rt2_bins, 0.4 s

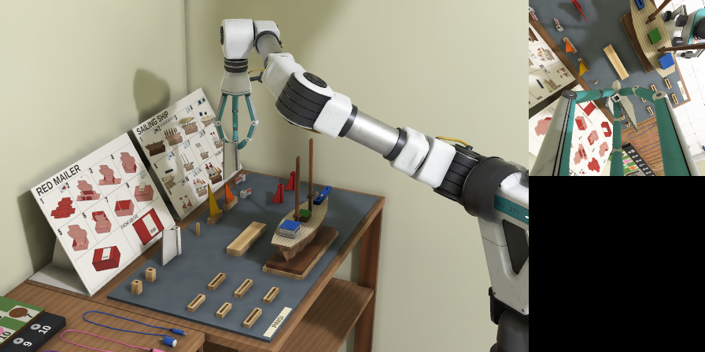R 292 -746 308, 1 0 -100, 49 87 0, 11, tips 0 -12 198, 9 5 198, -12 7 199. Base. Camera 1321 962 1118, -50 -76 -41, -84 54 1

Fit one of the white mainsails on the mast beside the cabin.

0 98 180 176 129 128 128 243 128 128 128 128 128 128 128 128 128 128 128 128
